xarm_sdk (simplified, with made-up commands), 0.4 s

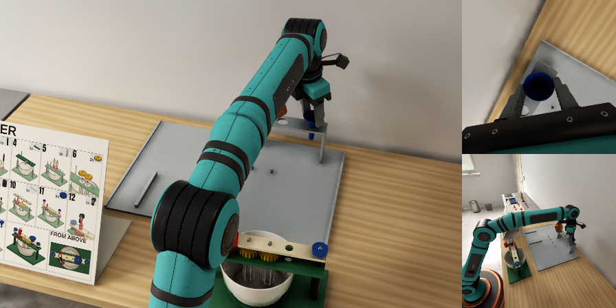R 936 -84 999, 15 -14 -98, -70 -71 0, 50. Base. Camera -219 -282 1801, 74 26 -62, 33 -94 0
arm.set_servo_cartesian([936.1, -84.2, 999.3, -179.9, -11.9, -44.4])
arm.set_gripper_position(387)
base.move(0.0, 0.0, 0.0)

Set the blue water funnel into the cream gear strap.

arm.set_servo_cartesian([929.8, -85.6, 1059.9, -179.9, -11.9, -44.9])
arm.set_gripper_position(370)
base.move(0.0, 0.2, 0.0)
